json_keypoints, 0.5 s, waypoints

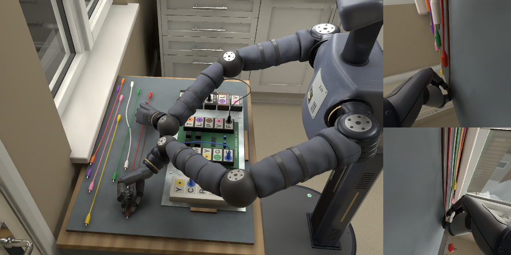R 672 -104 23, -6 -85 -52, 100 -8 2, 0, tips 15 39 124, 15 61 127, 7 44 69, -10 40 61, -21 40 55. L 674 314 23, 0 85 -53, -100 -1 -1, 0, tips 14 -39 125, 15 -60 127, 6 -44 67, -10 -40 60, -21 -40 54. Base. Camera 445 889 977, 5 -70 -71, -100 -8 1
{"right": {"points": [679.8, -2.5, 85.6, 662.4, -103.6, 22.5, 682.4, -105.3, 22.9], "thumb": [14.6, 39.4, 123.6], "index": [15.5, 60.7, 126.7], "middle": [6.5, 43.9, 68.7], "ring": [-9.9, 40.1, 61.1], "little": [-20.8, 39.9, 55.3]}, "left": {"points": [674.2, 211.6, 85.7, 664.0, 313.6, 22.5, 684.0, 313.8, 22.8], "thumb": [13.9, -38.6, 124.5], "index": [15.2, -59.7, 127.4], "middle": [6.3, -43.8, 67.2], "ring": [-9.7, -40.0, 59.7], "little": [-21.2, -40.2, 53.9]}, "base": [0.0, 0.0, 0.000]}

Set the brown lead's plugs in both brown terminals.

{"right": {"points": [679.6, -4.3, 96.7, 661.0, -104.7, 32.9, 680.9, -106.5, 33.0], "thumb": [16.0, 44.2, 122.1], "index": [16.6, 50.0, 123.4], "middle": [6.6, 44.5, 63.8], "ring": [-9.9, 41.1, 57.4], "little": [-21.1, 40.4, 52.7]}, "left": {"points": [674.3, 213.1, 97.2, 663.0, 314.6, 33.3, 683.0, 314.8, 33.3], "thumb": [15.8, -46.6, 121.9], "index": [17.5, -46.5, 123.1], "middle": [6.3, -44.9, 63.3], "ring": [-10.2, -42.4, 56.6], "little": [-21.2, -40.8, 51.6]}, "base": [-0.1, 0.0, 0.000]}
